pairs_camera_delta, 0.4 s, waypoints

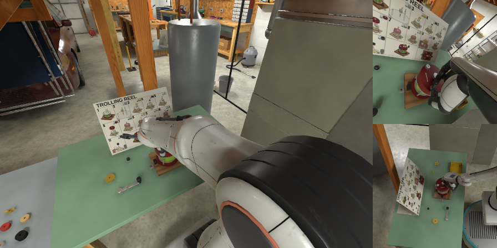R -99 124 769, 1 75 67, 15 -66 74, 2, tips 24 50 155, 26 82 157, 10 64 90, -14 60 80, -31 59 73. Base. Camera 722, 0 -77 -63

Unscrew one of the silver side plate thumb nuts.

position x=-1 y=-1 z=-3 rotation rx=+0.0 ry=+19.8 rz=+16.4 grip=+4 thumb thumb_x=+0 thumb_y=-3 thumb_z=+0 index index_x=+0 index_y=+3 index_z=+0 middle middle_x=+0 middle_y=+0 middle_z=+0 ring ring_x=+0 ring_y=-1 ring_z=+0 little little_x=+0 little_y=+0 little_z=+0 | base forward=+0 left=+0 turn_left=+0.0
